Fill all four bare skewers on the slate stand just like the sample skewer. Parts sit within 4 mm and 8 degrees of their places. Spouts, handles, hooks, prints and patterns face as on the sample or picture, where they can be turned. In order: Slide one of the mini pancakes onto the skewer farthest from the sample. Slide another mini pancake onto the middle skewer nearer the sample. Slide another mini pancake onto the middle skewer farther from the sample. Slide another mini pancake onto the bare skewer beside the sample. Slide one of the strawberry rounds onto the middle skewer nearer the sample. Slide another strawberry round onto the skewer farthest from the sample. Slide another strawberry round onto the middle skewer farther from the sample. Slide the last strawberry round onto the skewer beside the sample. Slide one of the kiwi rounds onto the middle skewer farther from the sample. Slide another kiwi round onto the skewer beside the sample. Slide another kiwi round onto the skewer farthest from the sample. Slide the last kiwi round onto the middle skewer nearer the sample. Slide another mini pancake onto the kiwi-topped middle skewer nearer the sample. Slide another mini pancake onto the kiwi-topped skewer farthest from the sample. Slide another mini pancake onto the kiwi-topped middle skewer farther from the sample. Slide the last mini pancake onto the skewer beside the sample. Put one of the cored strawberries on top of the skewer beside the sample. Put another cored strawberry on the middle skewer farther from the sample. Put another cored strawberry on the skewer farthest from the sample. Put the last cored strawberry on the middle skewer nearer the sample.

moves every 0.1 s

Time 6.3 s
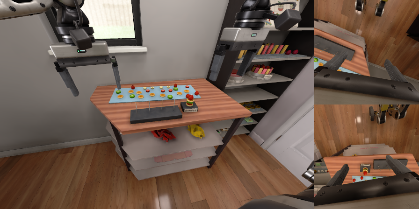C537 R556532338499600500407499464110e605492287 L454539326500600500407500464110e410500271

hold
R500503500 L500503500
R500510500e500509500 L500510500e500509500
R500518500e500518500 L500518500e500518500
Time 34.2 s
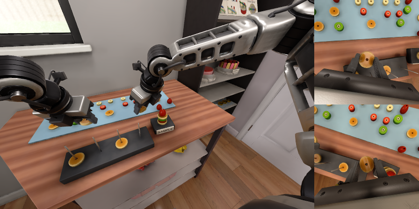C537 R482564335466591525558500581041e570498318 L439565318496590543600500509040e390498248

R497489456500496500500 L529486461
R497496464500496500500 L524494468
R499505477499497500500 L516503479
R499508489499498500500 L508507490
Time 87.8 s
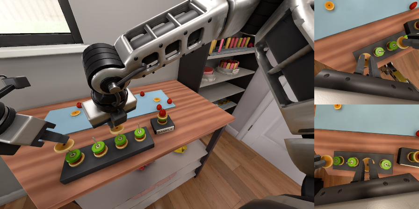C537 R464562314472591532576500566014e545488315 L433562299508591542598500481013e379505224

R500501500 L500501500
R500504499 L500504500
R500508499 L500508500
R500509500 L500510500
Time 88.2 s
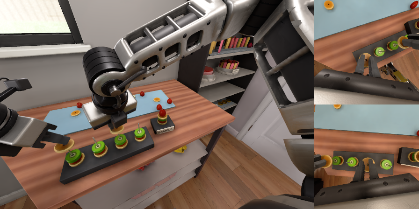C537 R464563314472591532576500566014e544489316 L433563299508591542598500481013e378505225

R500510500 L500510500
R500512500 L500512500
R501515500 L499515500
R500518500e493504502 L500519500
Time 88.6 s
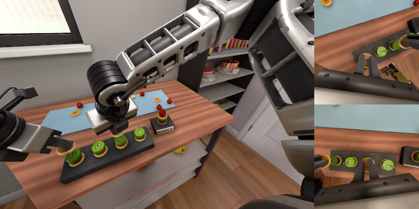C537 R464569314472590532576500566014e543491317 L433569299508591542598500481013e378507226

R500520500e492505502 L500520500
R500518500e493506502 L500518500
R500513501 L500513500e501501504
R500507501 L500507500
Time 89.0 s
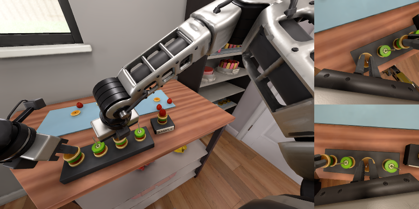C537 R464576314472591532576500566014e540493318 L433576299508591542598499481013e378509228

hold
R500502500
hold
R500500500500500499537 L500500500499500500537
R500490500 L500491500
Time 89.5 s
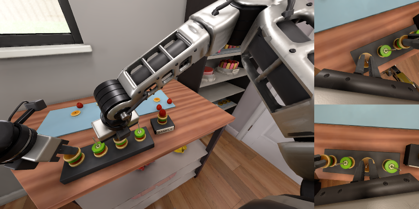C537 R464576314472591532576500565015e539493318 L433576299508591541598500481023e378509228

R501478502 L499480501
R505468511500502500500 L495469507500496500500
R510467523500505500500 L490467515500492500500
R515480536500506500500 L482479526500490500500
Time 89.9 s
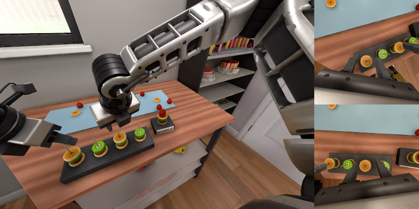C537 R466564319474591533578499563051e546490316 L431565302506591542599500487050e379505227

R519496545500506500500 L476494535500490500500e506494515
R520507549499507500500 L473505539500490500500e507496520
R520511549500507500500 L473510539500490500500
R520513548500507500500 L473512538500490501500
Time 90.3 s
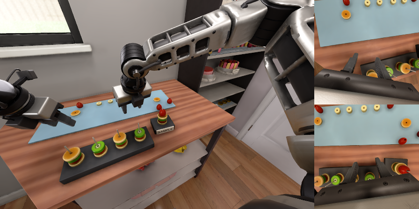C537 R473564337477591535583500556051e556495319 L421564316500591542600499500050e381504235

R520513548500507500500e512513506 L473514538500490501500
R521513548500507500500e510512505 L473514538501490500500
R520513547501506500500 L473513538501490500500
R520513547501506500500 L473513538501490500500
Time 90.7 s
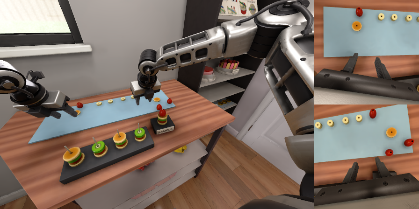C537 R483571360481591537589500546051e561501322 L407571334493591541598500517050e385506246

R521513548500507500500 L474513538500490500500
R520513548500507500500 L474513538500490500500
R520513547500506500500 L474513538501490501500
R519514545500506500500 L475514536501490501500
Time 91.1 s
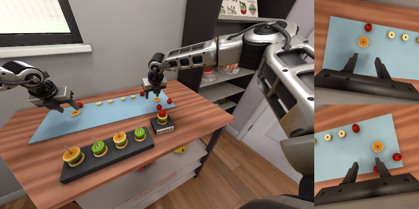C537 R492577381485591538593500537051e561509325 L396577351487591539595500532050e391512259

R517514541501506500500 L477515532500491500500
R512513530501505500500 L483514523500493500500
R507510518 L490511514501495501500
R504505508500501500500 L496505507
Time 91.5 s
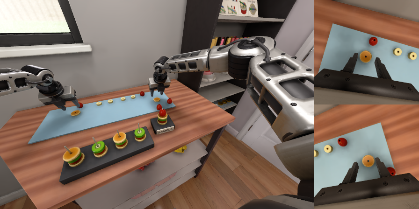C537 R497582395487591539595500531051e558515328 L388582361483591538591500542050e398520269

L498502502
L499500500500500500500
L500500500
hold
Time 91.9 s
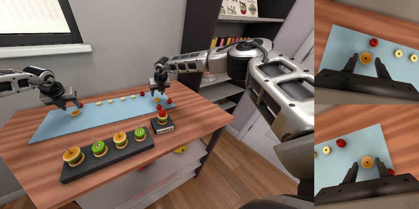C537 R498583396487591539595500530051e558516328 L388583362482591538590500543050e398520270

hold
hold
R499506501501501500500 L500506500
R499512501 L500512500
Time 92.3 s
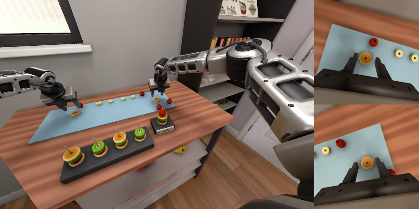C537 R497584396488591540595500530051e557516328 L388584362482591538590500543050e398521270

R499517501 L500517501
R499517501501500500500 L500518501501500500500
R500515501 L500515500
R500510500 L500510500
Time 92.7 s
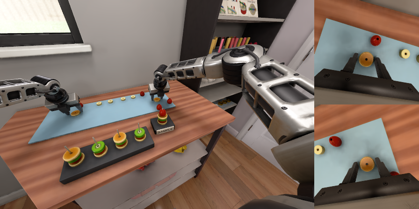C537 R497591396488590541595499530051e556519329 L388591362482591538590500543050e398524270

R500505500 L500504500
hold
hold
R500500500500500500490 L500500500500500500490
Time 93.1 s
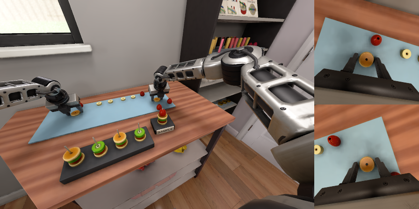C537 R497592396488590541596500530051e556520329 L388592362482591538590500543050e398525271

hold
hold
hold
hold
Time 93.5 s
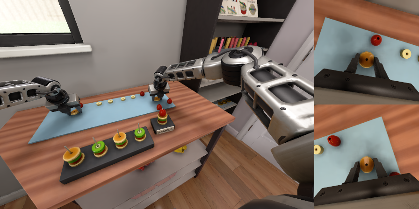C537 R497592396488590541596500530041e556520329 L388592362482591538590500543041e398525271

hold
R500498499 L501499499e501495500
R499493493e502490498 L506493495
R497486485 L512485489500501500500
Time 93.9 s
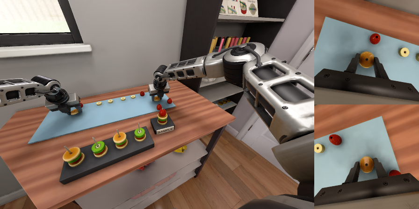C537 R497590394488590541595499530041e556518328 L390590360482591539591500542041e398522270

R494480473500497500500 L521481479500504500500
R491479463500493500500 L530479471500508500500
R490479457500491500500 L535479467500510500500
R490480455499491500500 L536480466499510500500
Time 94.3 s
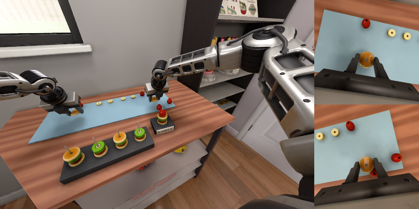C537 R493581378484590540592499539041e563510325 L403581348487590541595500532041e392512261

R490481455499491500500 L536481466499510500500
R490481456500491500500 L537481466500510500500
R489482455500491500500e507482491 L537482466500511500500e495483480
R489482455499491500500 L537482466499511499500
